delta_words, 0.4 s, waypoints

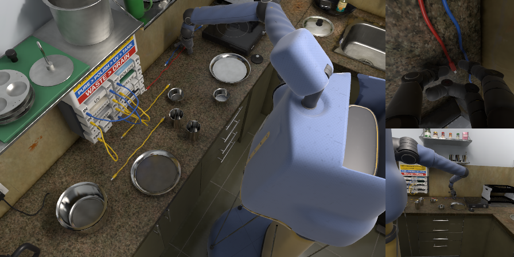R -38 1484 1614, -4 89 46, -49 -42 76, 0, tips 0 -12 169, 15 28 178, -15 -25 119. Base. Camera 1502, 0 83 55, 100 0 0

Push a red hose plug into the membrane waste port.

R left 1 up 14 near 4 tipaway 0t500505495i500500500m500500500 B500500500
